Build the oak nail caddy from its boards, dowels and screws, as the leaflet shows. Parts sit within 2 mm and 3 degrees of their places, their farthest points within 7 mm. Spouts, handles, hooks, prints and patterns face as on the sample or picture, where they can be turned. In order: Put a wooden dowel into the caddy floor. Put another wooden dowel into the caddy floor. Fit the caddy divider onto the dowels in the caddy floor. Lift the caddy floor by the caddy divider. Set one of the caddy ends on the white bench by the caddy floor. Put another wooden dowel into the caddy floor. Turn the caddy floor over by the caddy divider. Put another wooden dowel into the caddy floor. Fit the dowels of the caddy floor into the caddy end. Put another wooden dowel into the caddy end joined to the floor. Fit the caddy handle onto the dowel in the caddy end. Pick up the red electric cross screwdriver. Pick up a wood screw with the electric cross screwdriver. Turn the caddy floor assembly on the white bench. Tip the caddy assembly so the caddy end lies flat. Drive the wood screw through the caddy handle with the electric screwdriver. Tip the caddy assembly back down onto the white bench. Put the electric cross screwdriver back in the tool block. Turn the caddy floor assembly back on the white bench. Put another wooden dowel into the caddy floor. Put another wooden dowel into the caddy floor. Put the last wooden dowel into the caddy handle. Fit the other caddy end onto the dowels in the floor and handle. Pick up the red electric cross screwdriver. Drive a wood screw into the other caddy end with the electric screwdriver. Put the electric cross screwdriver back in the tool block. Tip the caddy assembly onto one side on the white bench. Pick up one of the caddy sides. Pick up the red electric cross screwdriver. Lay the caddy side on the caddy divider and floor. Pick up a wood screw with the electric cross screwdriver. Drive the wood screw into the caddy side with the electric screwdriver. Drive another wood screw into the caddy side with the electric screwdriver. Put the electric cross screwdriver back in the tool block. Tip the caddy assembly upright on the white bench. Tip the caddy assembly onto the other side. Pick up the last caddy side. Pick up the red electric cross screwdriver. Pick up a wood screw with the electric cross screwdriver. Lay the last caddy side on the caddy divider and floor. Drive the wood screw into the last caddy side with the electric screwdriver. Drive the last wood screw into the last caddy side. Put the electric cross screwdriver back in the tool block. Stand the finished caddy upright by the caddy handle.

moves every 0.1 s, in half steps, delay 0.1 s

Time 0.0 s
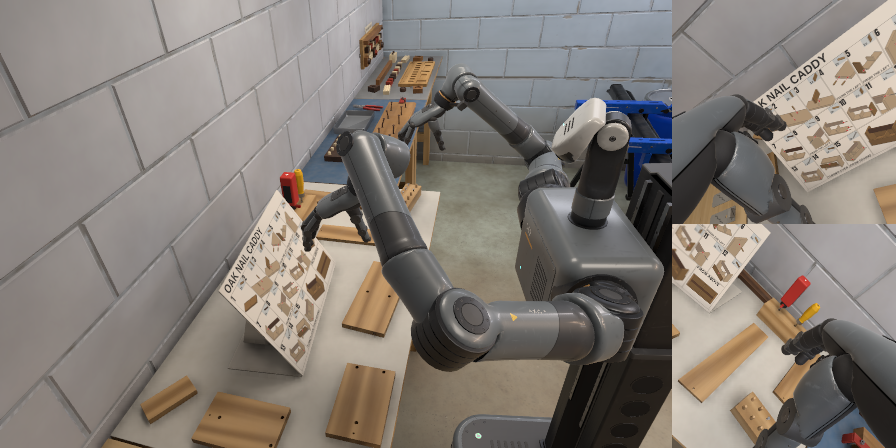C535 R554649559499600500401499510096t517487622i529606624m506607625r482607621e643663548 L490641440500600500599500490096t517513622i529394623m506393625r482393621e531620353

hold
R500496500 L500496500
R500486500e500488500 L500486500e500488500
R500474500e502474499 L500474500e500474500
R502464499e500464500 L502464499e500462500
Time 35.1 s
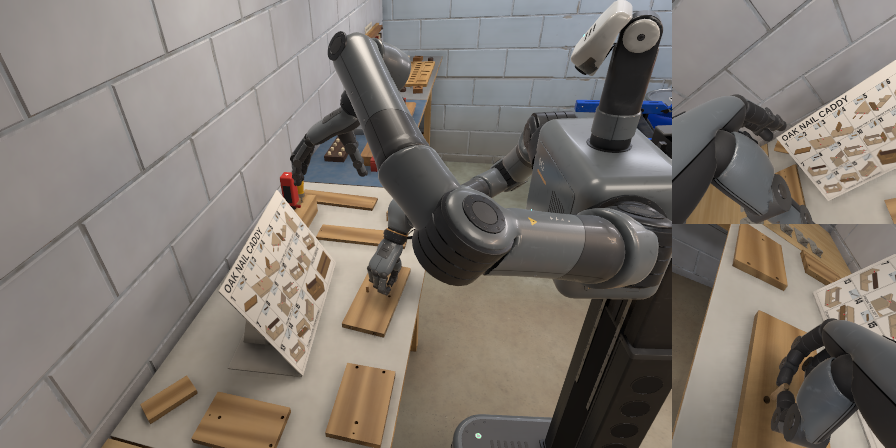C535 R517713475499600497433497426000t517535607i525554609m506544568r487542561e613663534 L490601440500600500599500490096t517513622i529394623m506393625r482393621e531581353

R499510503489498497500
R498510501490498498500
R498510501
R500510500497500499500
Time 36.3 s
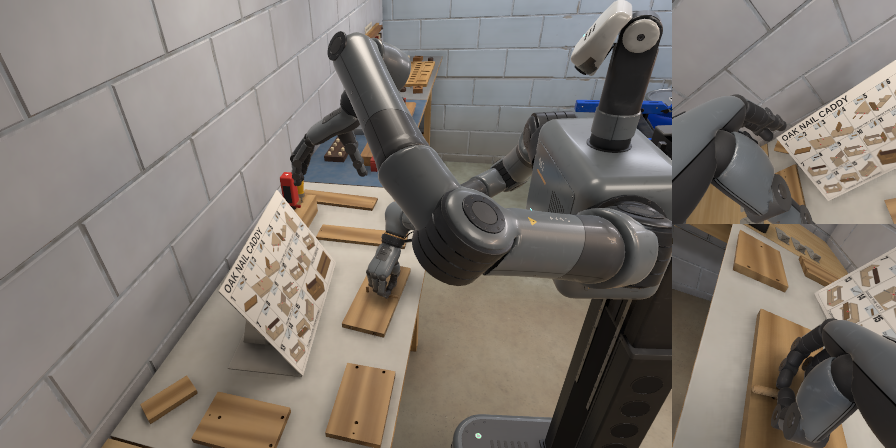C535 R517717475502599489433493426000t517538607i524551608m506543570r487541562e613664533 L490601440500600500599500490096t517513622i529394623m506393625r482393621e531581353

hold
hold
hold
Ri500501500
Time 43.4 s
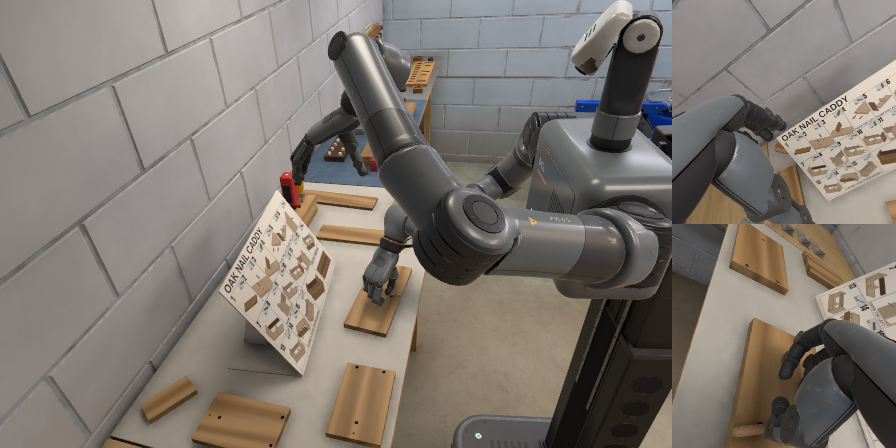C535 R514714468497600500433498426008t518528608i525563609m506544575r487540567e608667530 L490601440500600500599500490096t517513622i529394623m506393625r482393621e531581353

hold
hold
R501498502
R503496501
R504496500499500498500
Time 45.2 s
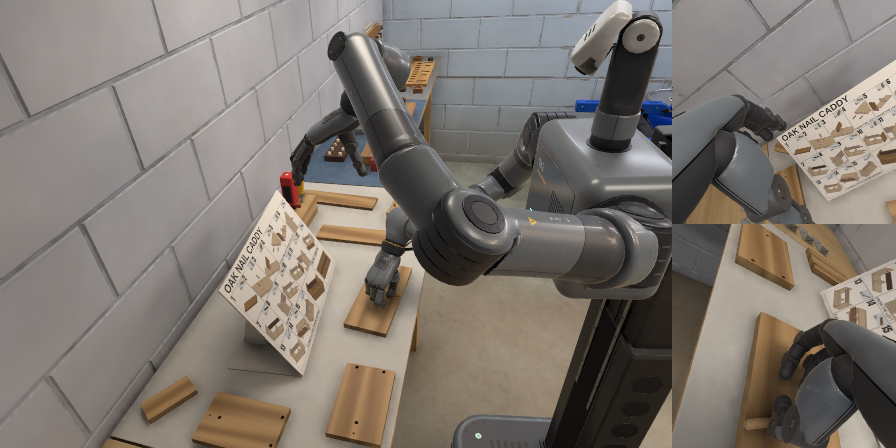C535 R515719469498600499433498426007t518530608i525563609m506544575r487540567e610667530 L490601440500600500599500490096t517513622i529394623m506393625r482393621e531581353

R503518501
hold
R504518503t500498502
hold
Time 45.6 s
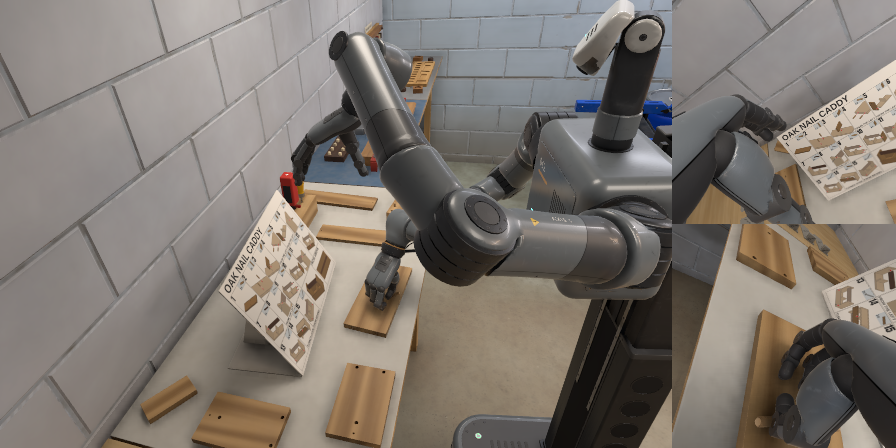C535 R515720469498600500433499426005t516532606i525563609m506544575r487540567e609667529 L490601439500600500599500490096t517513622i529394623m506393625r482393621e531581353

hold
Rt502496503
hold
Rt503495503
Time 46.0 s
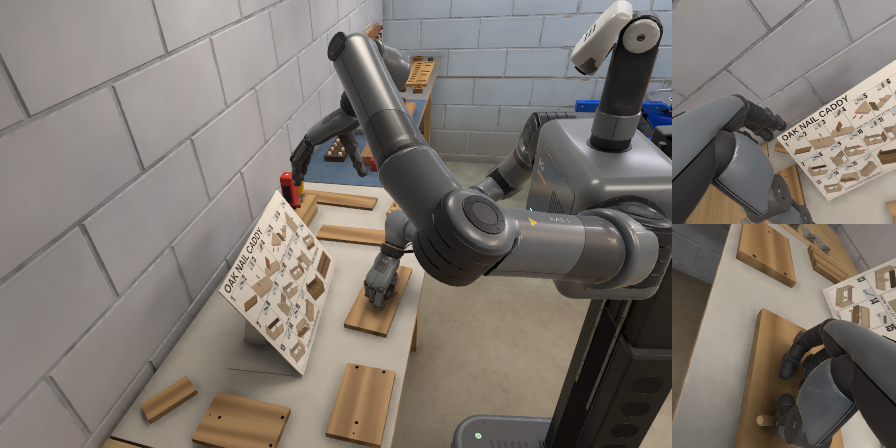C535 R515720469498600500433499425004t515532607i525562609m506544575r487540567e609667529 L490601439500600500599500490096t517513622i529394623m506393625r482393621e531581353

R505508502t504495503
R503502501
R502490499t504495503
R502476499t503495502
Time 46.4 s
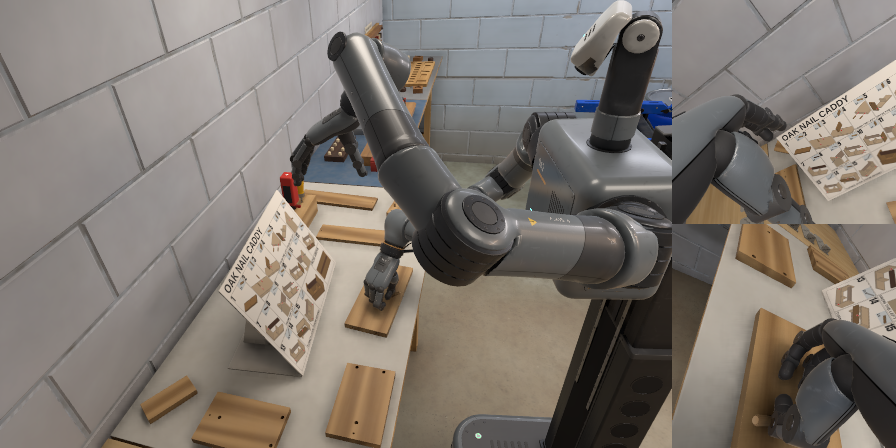C535 R515719469499600500433499425008t518529609i525563609m506544575r487540567e609667530 L490601440500600500599500490096t517513622i529394623m506393625r482393621e531581353

R500470500t501498500
R500476500501500502500t498502498
R500486500
Rt498503499
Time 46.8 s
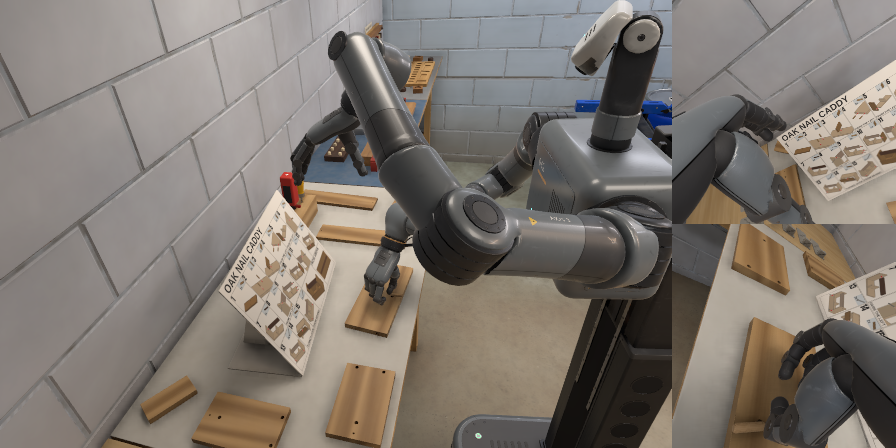C535 R515714469498600500433499426008t518528608i525563609m506544575r487540567e609666531 L490601440500600500599500490096t517513622i529394623m506393625r482393621e531581353

hold
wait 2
R502498499
R502496499
R502496499
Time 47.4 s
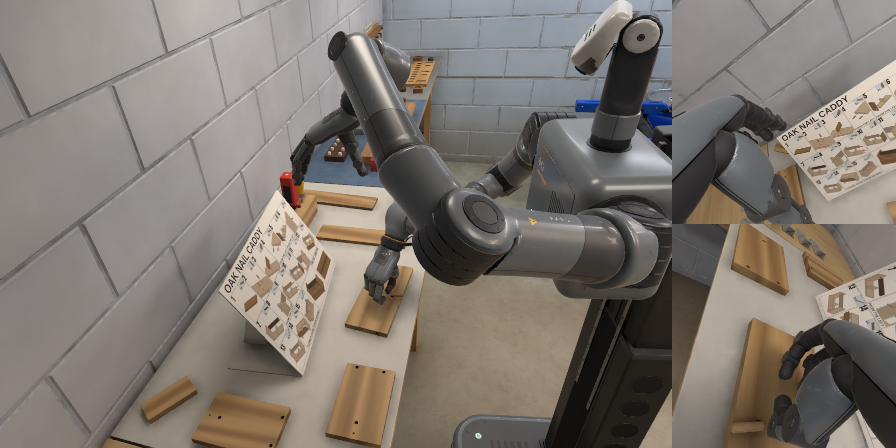C535 R515714469498600500433499426006t517530608i525563609m506544575r487540567e609666531 L490601440500600500599500490096t517513622i529394623m506393625r482393621e531581353

R504498498498502501500
hold
R502502499500500500500
R500502500
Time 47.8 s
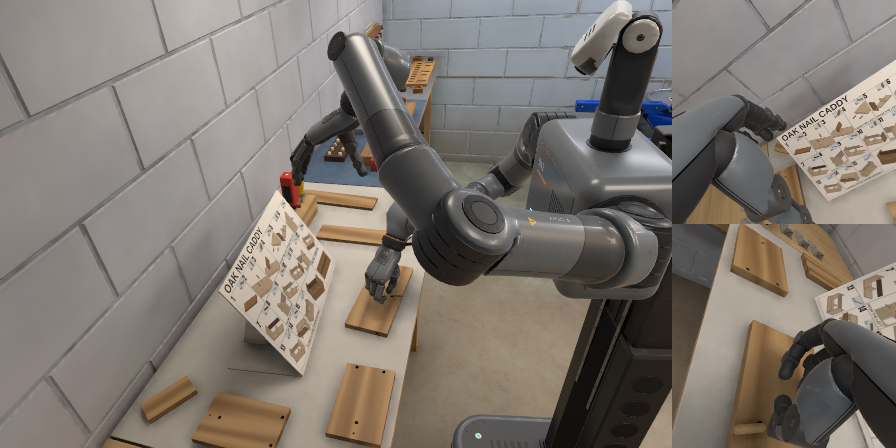C535 R515713469497600499433498426006t517530608i525563609m506544575r487540567e610666531 L490601440500600500599500490096t517513622i529394623m506393625r482393621e531581353

hold
hold
R501496502500496500500
R504492503500492500500
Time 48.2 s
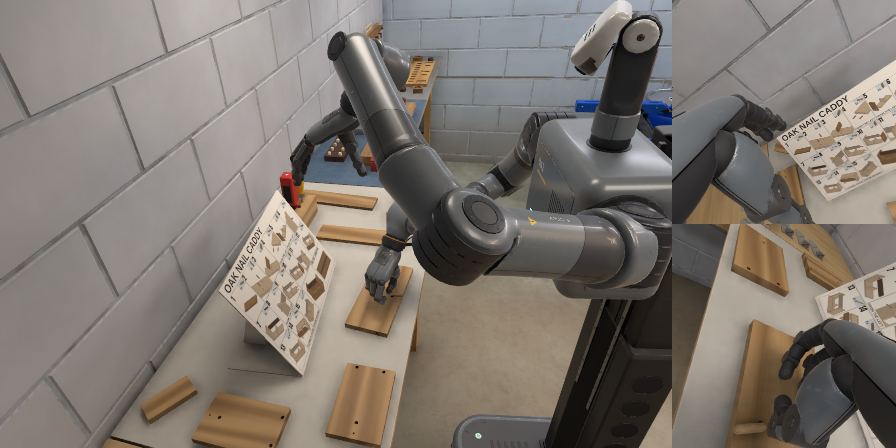C535 R515714469498600500434498425006t517530608i525563609m506544575r487540567e609666531 L490601440500600500599500490096t517513622i529394623m506393625r482393621e531581353

R506486506499484498500
R507482510499478498500
R508476511500472500500
R511474512500468500500
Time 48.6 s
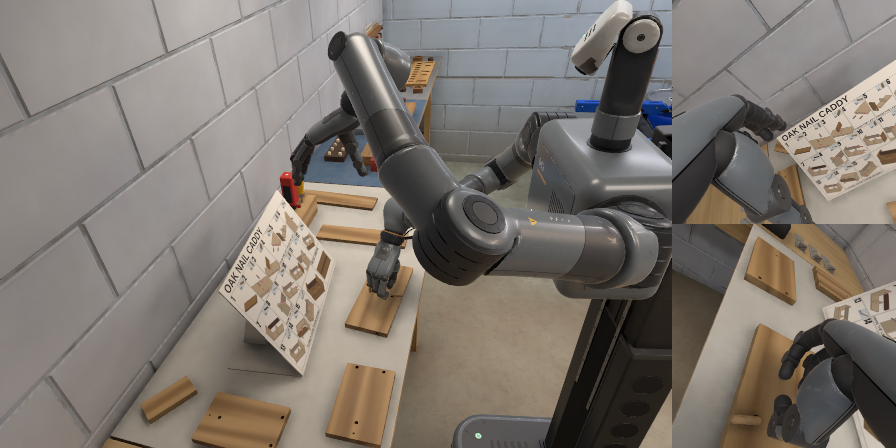C535 R517710471498600499446498416006t517530608i525563609m506544575r487540567e607661536 L490601440500600500599500490096t517513622i529394623m506393625r482393621e531581353

R512472514499466498500e482474521
R511472512499466498500
R510478510501468497500
R507488510502474499500
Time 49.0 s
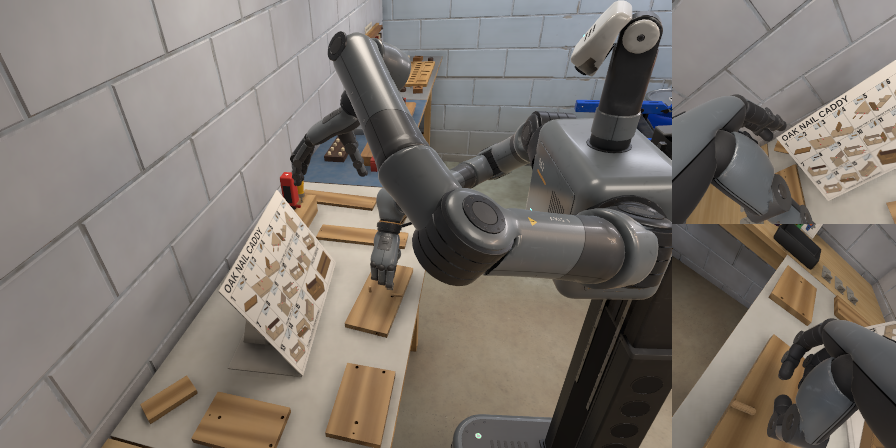C535 R519704473499600499467499406006t517530608i525563609m506544575r487540567e604657539 L490601440500600500599500490096t517513622i529394623m506393625r482393621e531581353

R506506508500482500500
R505522504499488498500
R503534501
R502540499
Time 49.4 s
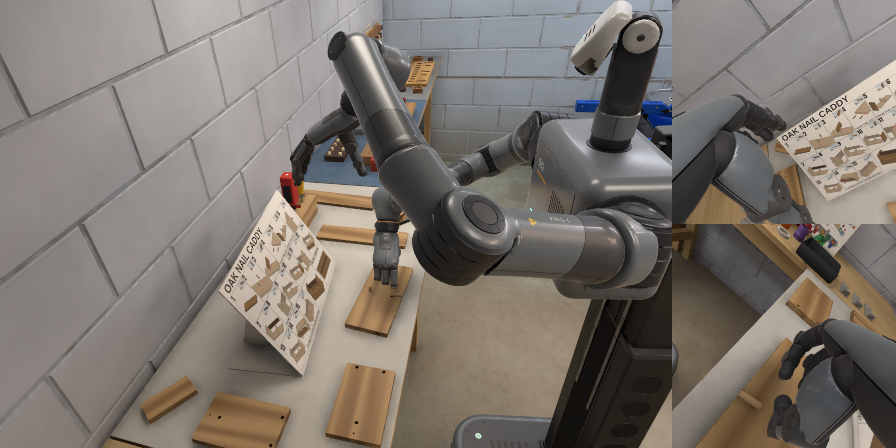C535 R521708474500600499479499402006t517530608i525563609m506544575r487540567e601655540 L490601440500600500599500490096t517513622i529394623m506393625r482393621e531581353

R500540500
R500536500
R500524500
R500514500
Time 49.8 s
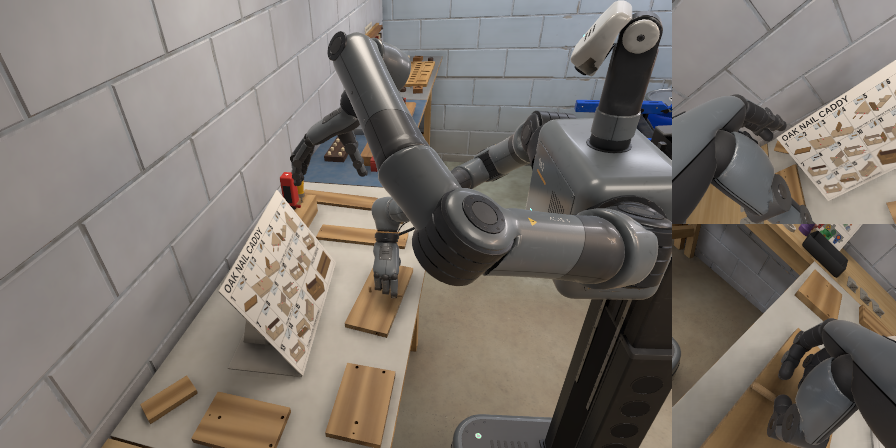C535 R520715474500600499479499402006t517530608i525563609m506544575r487540567e602657538 L490601440500600500599500490096t517513622i529394623m506393625r482393621e531581353

R502506499
hold
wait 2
R500502500
R501504497
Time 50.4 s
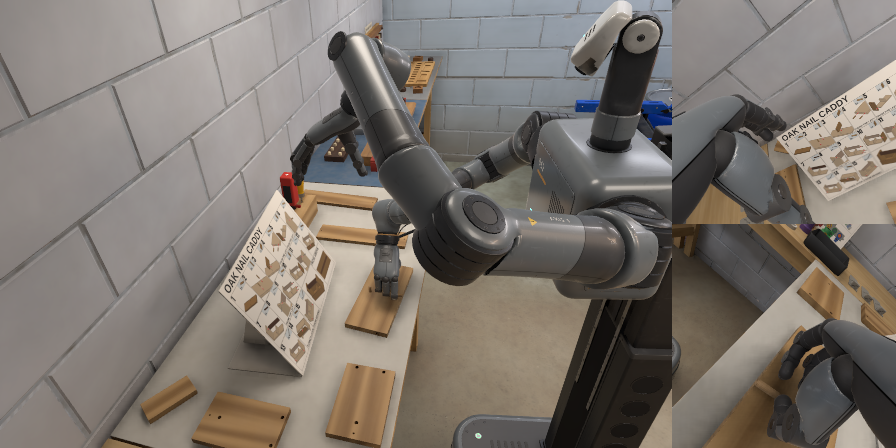C535 R521716474500600499479499402006t517530608i525563609m506544575r487540567e602658538 L490601440500600500599500490096t517513622i529394623m506393625r482393621e531581353

R501506497501500502500
R502510499
R502510499
R500510500
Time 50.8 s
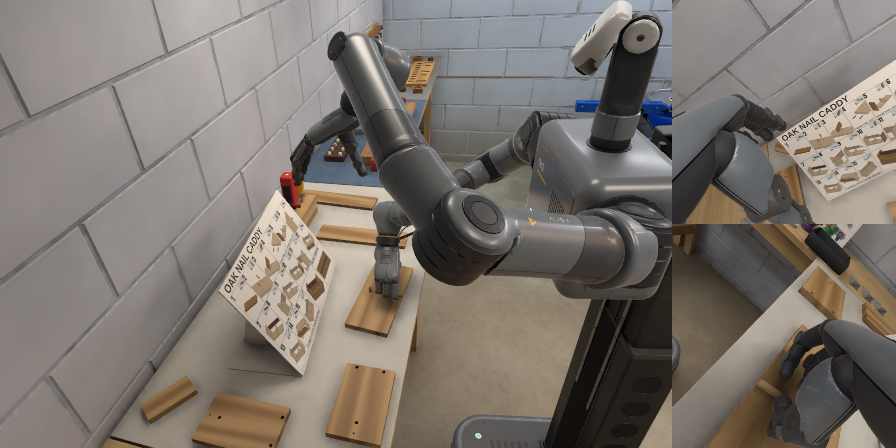C535 R521718474499600499479499402006t517530608i525563609m506544575r487540567e602658537 L490601440500600500599500490096t517513622i529394623m506393625r482393621e531581353

R498510501
R500510500
R500508500
R500506500
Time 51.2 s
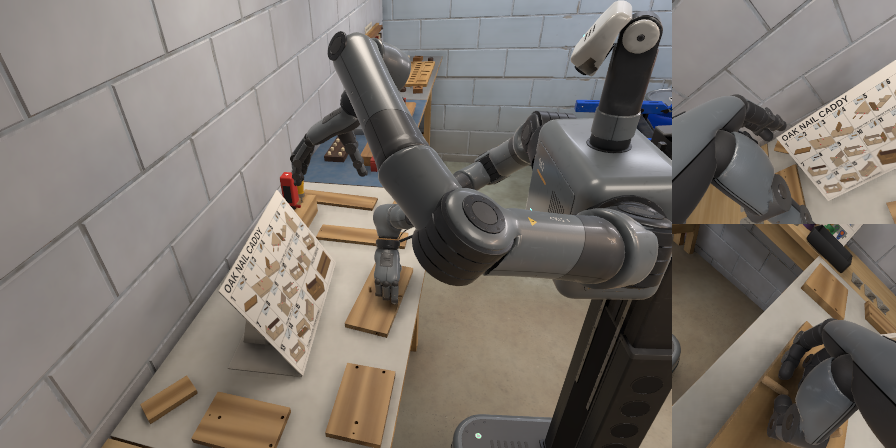C535 R521720474499600499479499402006t517530608i525563609m506544575r487540567e602659537 L490601440500600500599500490096t517513622i529394623m506393625r482393621e531581353

hold
Rt500500499i500498499
Rt500502499i500496499m500500498r500500497
Rt500503499m500500497
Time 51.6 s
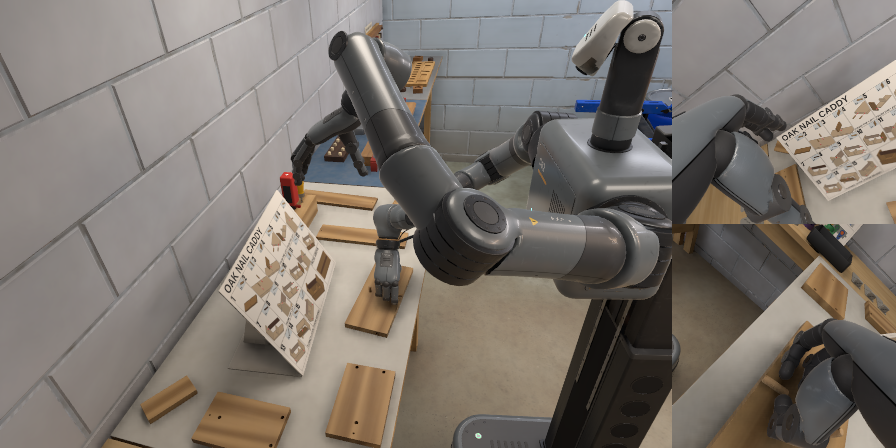C535 R520720474499600499479499402006t518530607i525562608m506544575r487540567e602659537 L490601440500600500599500490096t517513622i529394623m506393625r482393621e531581353

Ri500497499r500500497
Rt500503500m500500497r500500497 Lm500507500r500502500
Rm500500497r500500497 Lm500533495r502520501
Rt500502500m500500497r500500497 Lm500555474r504551488
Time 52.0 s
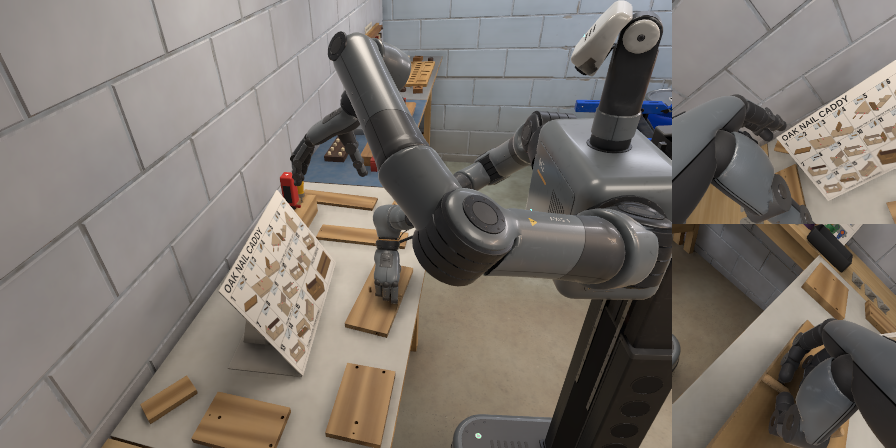C535 R520720474499600500479499402001t518533606i525558607m506544571r487540563e602659537 L490601440500600500599500490096t517513622i529394623m506397625r482395621e531581353

Rm500500497r500500497 Li500501500m500552458r505562459
Rm500500497 Lm500530461r503544450
R502502499m500500497r500501497 Lm500510477r501517462
Rm500500497 Lm500503491
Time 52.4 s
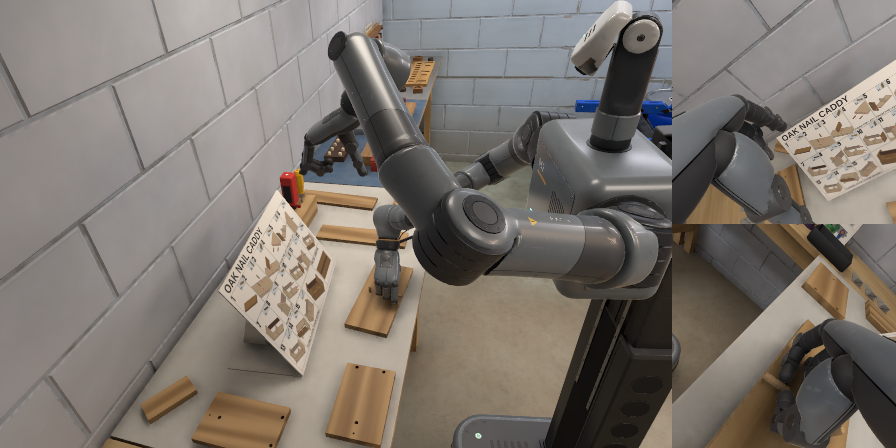C535 R520720474499600500479499402000t518534606i525558607m506544568r487540560e602659537 L490601440500600500599500490071t517513622i529395624m506454587r487458586e531581353

Rm500500497 Lm500501494r500501494
Rt501502500i500497500m500501498r500501499 Lm500500496r500499495
hold
Rt500502500i500497500m500501499r500501499
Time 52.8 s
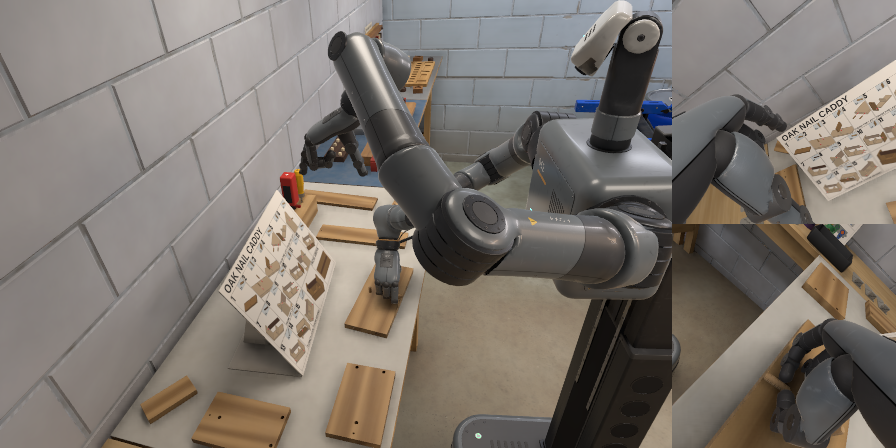C535 R521720474499600500479499402000t518535606i525558607m506544564r487542557e602659537 L490601440500600500599500490071t517513622i529395624m506457576r487460569e531581353

R502500499t500502500i500498500r500501499
R502498499i500498500
Rt501502500i500498500
Rt500501500m500500501r500500501
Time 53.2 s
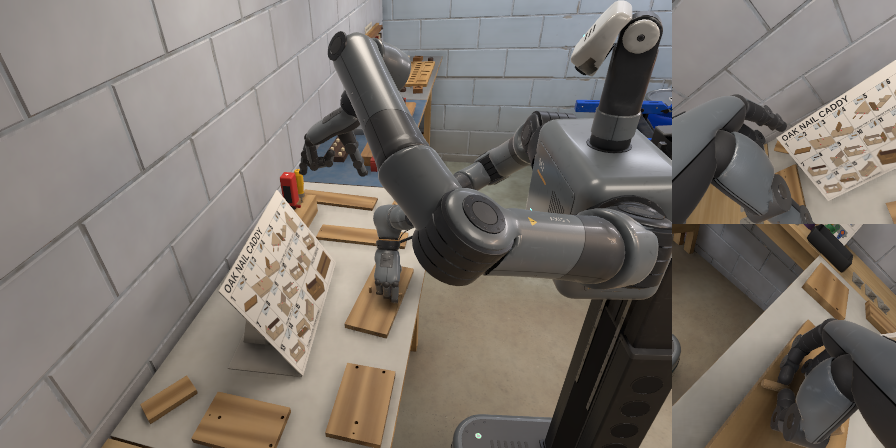C535 R521720474499600500479499402000t517536606i525555607m506545563r486543556e602659537 L490601440500600500599500490071t517513622i529395624m506456575r487459566e531581353

Ri500499500m500499503r500499502
R500500500t500501500m500499504r500499503
Rr500499503
Rm500500502
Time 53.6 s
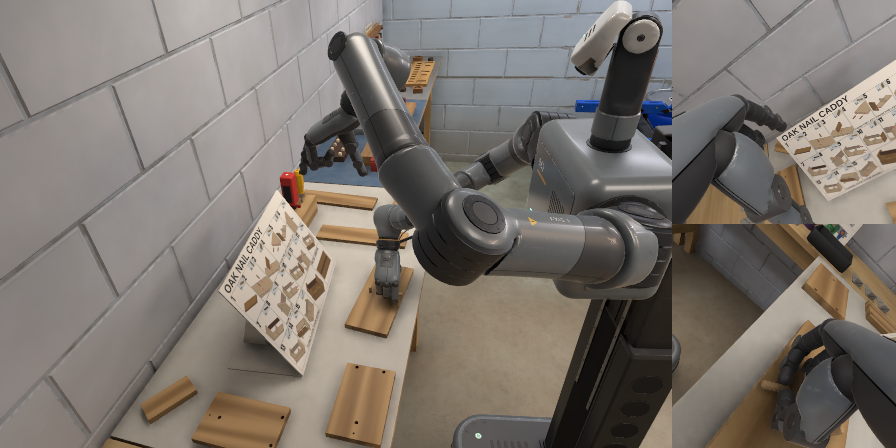C535 R521720474499600499479499402000t517536606i525555608m506544566r487542558e602659537 L490601440500600500599500490071t517513622i529395624m506456575r487459566e531581353

Rm500500502r500499502
hold
hold
Ri500498500
Rt501502500
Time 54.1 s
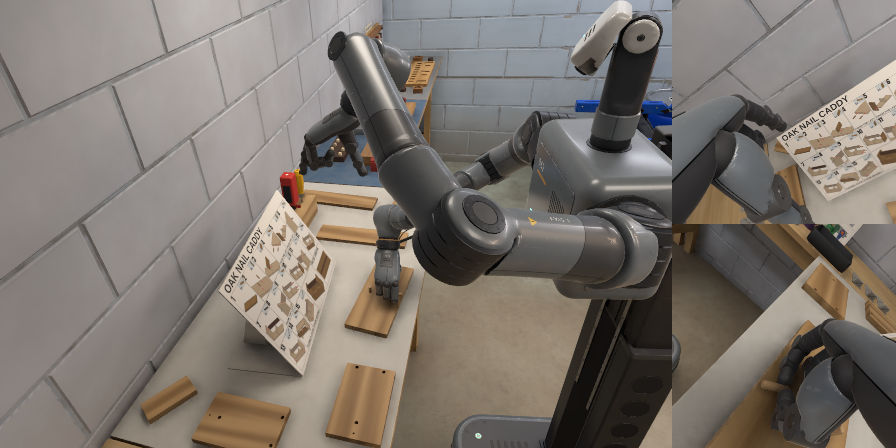C535 R521720474499600499479499402000t517536607i525555608m506544569r487541561e602659537 L490601440500600500599500490071t517513622i529395624m506456575r487459566e531581353

R500498500m500500499
R500494500i500498499r500501499
R500490500t501503499
R500486500
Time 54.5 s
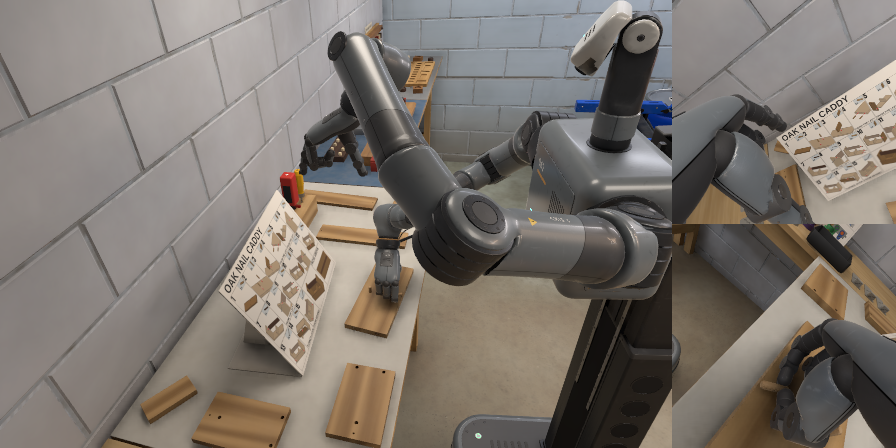C535 R521719474499600499479499402000t518536607i525555608m506544568r487542560e602659537 L490601440500600500599500490071t517513622i529395624m506456575r487459566e531581353

R500484500t500503499i500497498m500500499
R500480500
R500478500r500500499
R500474500
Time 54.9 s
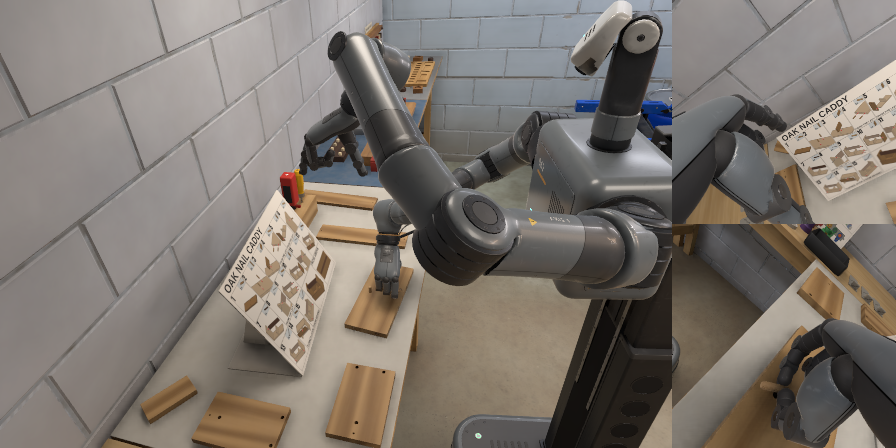C535 R521715474499600500479499402000t517537607i525555608m506544567r487542560e602657538 L490601440500600500599500490071t517513622i529395624m506456575r487459566e531581353

R500468500t501503499m500500499
R500460500
R500456500r500500499
R500458500i500496498
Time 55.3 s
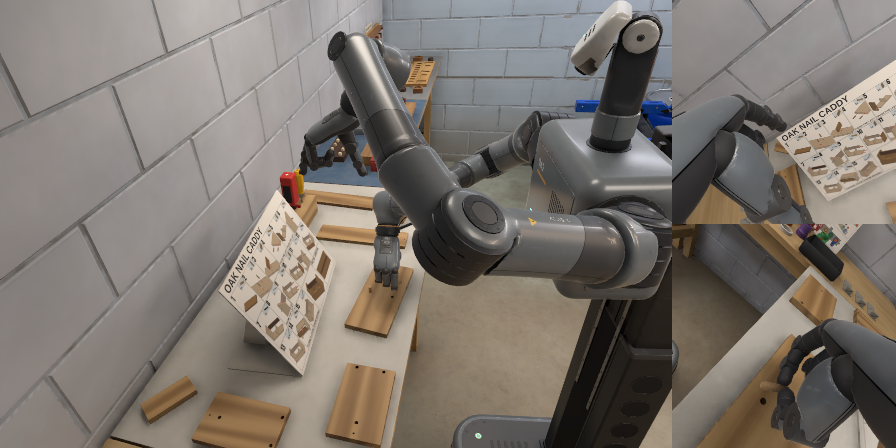C535 R521708474499600500479499402000t517537607i525555608m506544566r487542559e602656540 L490601440500600500599500490071t517513622i529395624m506456575r487459566e531581353

R500462500
R500474500m500501499
R500484500
Rr500501499
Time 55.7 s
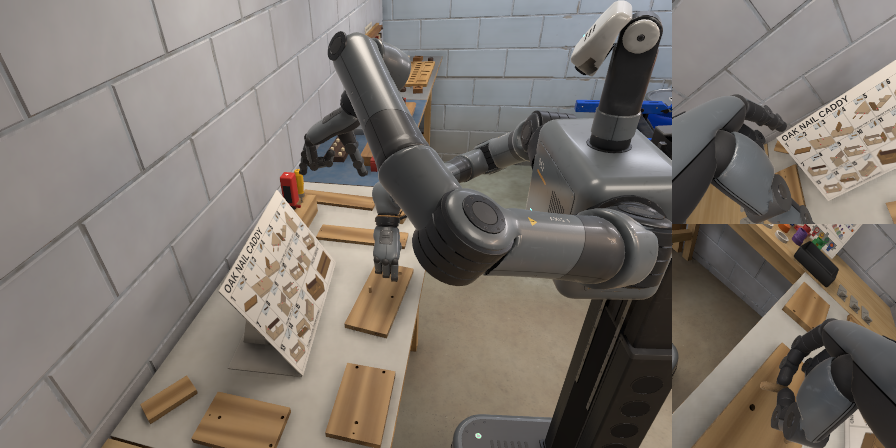C535 R521700474499600500479499402000t517537607i525554609m506545565r487542558e601653542 L490601440500600500599500490071t517513622i529395624m506456575r487459566e531581353

Rm500500499
R500500500
Rt501504499
Ri500495497m500500499 Lt500497501i499508502
R496496497499502498500 Lt500492502i499513502
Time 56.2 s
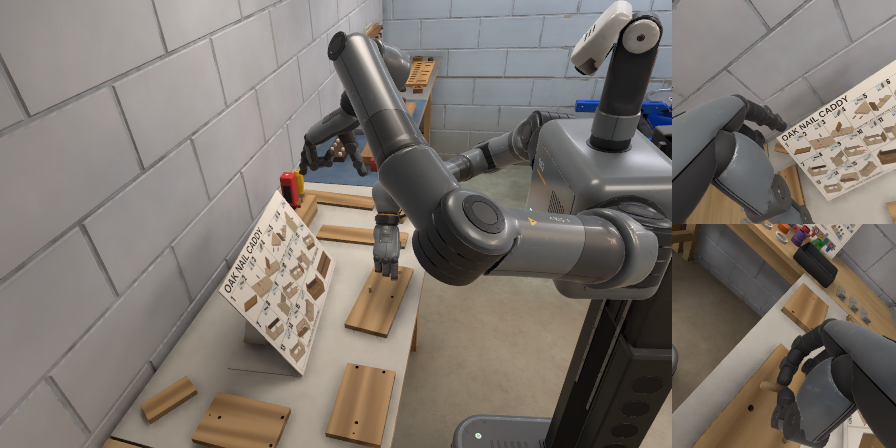C535 R521700474499600500479499402000t517537607i525554609m506545564r486543557e601653542 L490601440500600500599500490069t517513622i529397624m506456575r487459566e531581353

R491488491497506495500 Lt500488501i499515498
R483478484494512489500 Lt500490501i499511495
R475468479492518486500 Lt500490498i499510489
R468460474491524482500 Lt500490492i499512486
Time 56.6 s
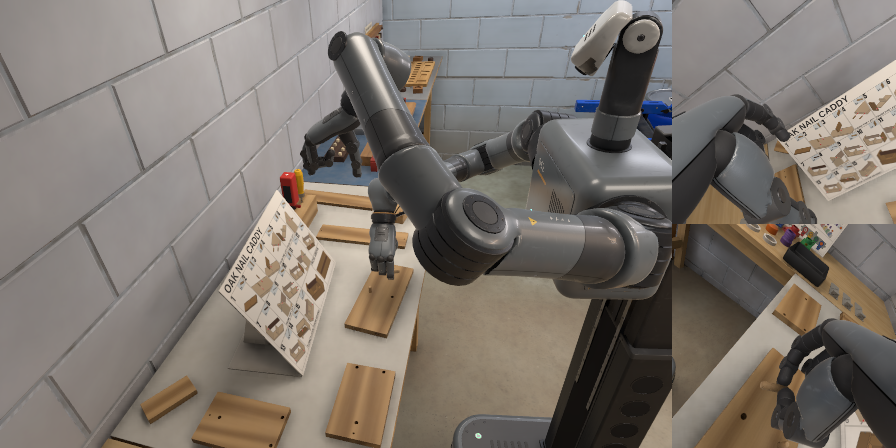C535 R517695471506600495470497405000t517537607i525554609m506545564r486543557e597654540 L490601440500600500599500490047t517500623i527415620m506456575r487459566e531581353

R466454470489526479500 Lt500488486i499511489
R468452470488526477500 L503504496503502501500t500489486i499510494
R471450470488526477500 L503508494506504503500t500489491i499509499
R470448469488526477500 L507516487511506508500t500489496i499512500
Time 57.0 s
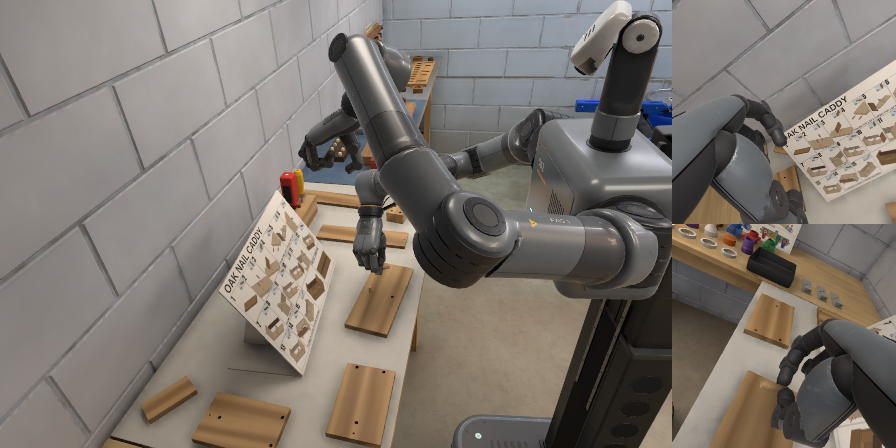C535 R511685464521597484451496413000t517537607i525554609m506545564r486543557e588654537 L490602439499600502599502488025t517485609i526429609m506456575r487459566e531582351

R471448468490524476500 L513524477516508509500t500490499i499505500
R474448468490524476500 L515532469523512513500t500490500i499505500
R475448466489524474500 L516538466528516514500t500492500
R476448468489522474500 L520540465528516514500t500502499i499504499
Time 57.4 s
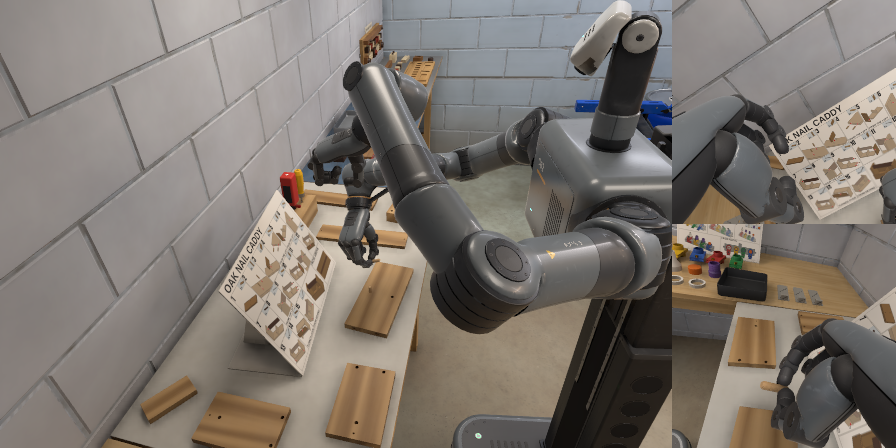C535 R505673457534589471436500424000t517537607i525554609m506545564r486543557e579653533 L493609434490598519597514481010t517472608i525436609m506456575r487459566e537590335

R477446469489522474500 L521542466528516514500t501493496i499513494m500500497r500500498
R478444471490522473500 L519538472525514514500t500501500i500501500m500499500r500501500
R480444470490522473500 L515532476522512511500t500498501i500497502m500500501
R481444469489522472500 L509522484515510508500t500500501i501493503r500500501
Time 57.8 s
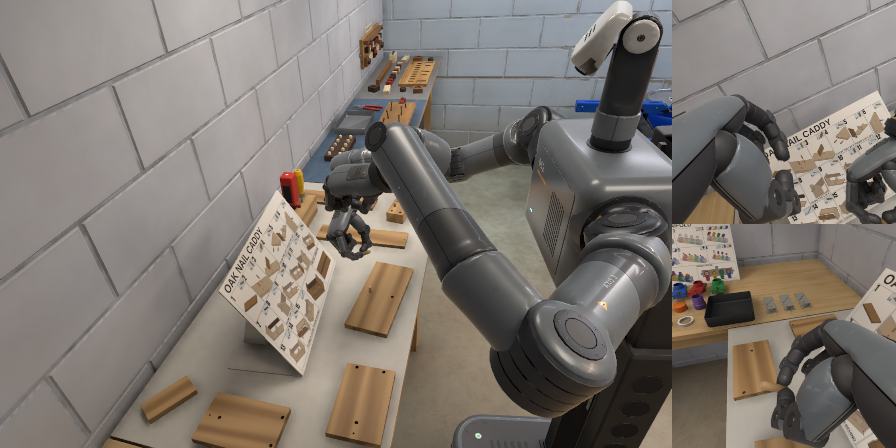C535 R501661449545578457425508435000t517537607i525554609m506545564r486543557e571651529 L496617428483591538592528475006t517471607i525441608m506456574r487460566e550597318

R483444468489520472500 L506514490509506504500t500499500
R482442471489520472500 L503506496504502503500
R484442470491518471500
R486442469493518470500
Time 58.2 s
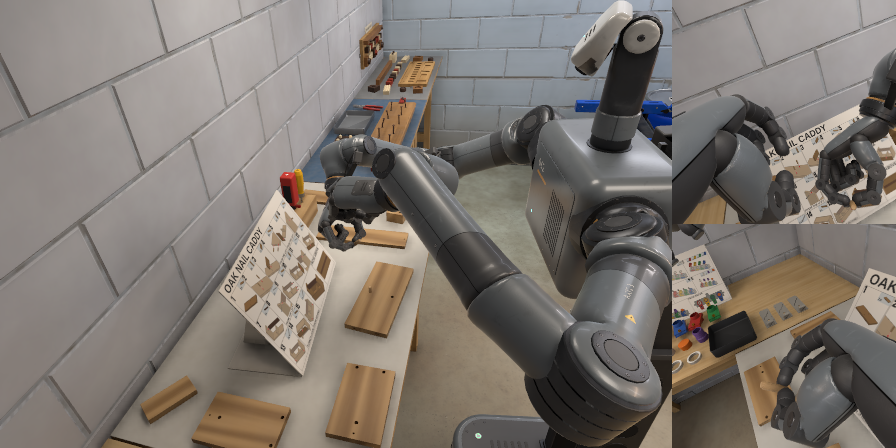C535 R498649443553565446419520444000t517537607i525554609m506545564r486543557e565649526 L497619427481589542591532473006t518470607i525437609m506456575r487460566e554598315

R488442468493518470500
R489446472492516472500
R493454474494512476500
R495468482495508482500
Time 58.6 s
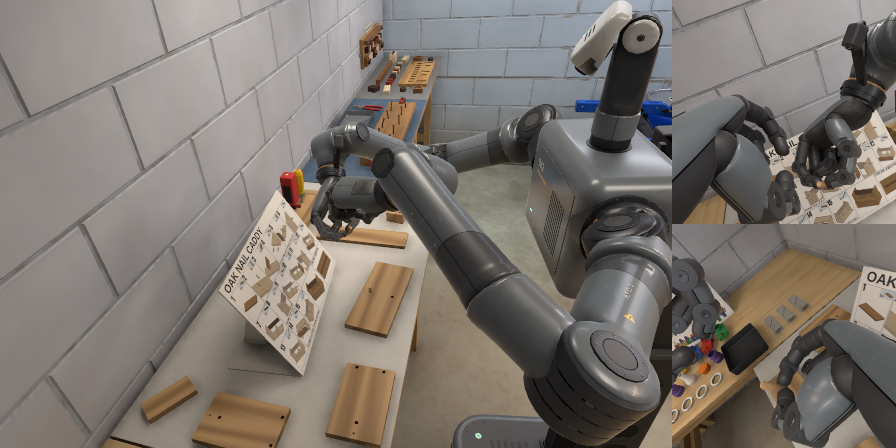C535 R496636436559549436419535453000t517537607i525554609m506545564r486543557e559645522 L497619427481589542591532473006t518470607i525437609m506456575r487460566e554598315

R497482490497506490500
R498492496500504496500
hold
hold
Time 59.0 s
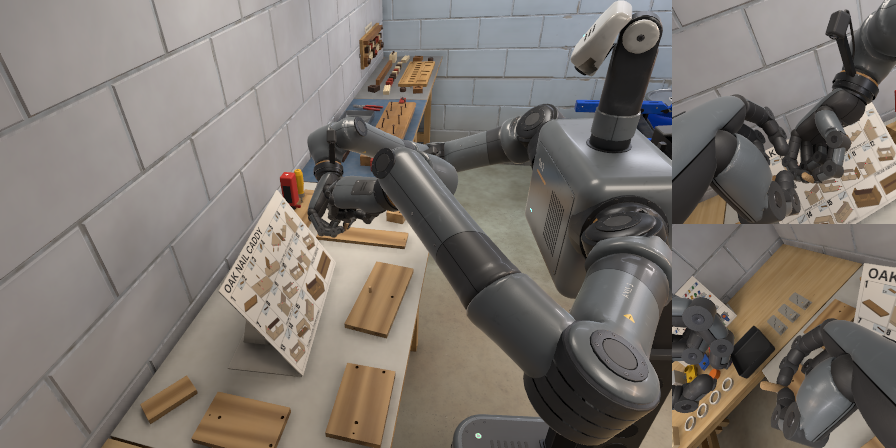C535 R495633434560544433420540455000t517537607i525554609m506545564r486543557e556643520 L497619427481589542591532473006t518470607i525437609m506456575r487460566e554598315

L500502500
L499506503501500502500
L498512505499498503500
L498516508498498505500
L498516510498498505500
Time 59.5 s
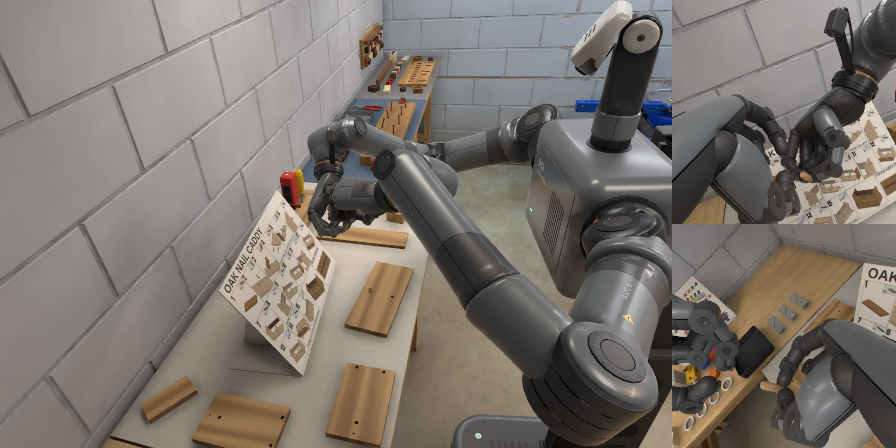C535 R495633434560544433420540455000t517537607i525554609m506545564r486543557e556643520 L497620428480589542591533474006t518470607i525437609m506456575r487460566e552599316

L498516510498498505500
L499514507
L500510504499498503500
L499506503
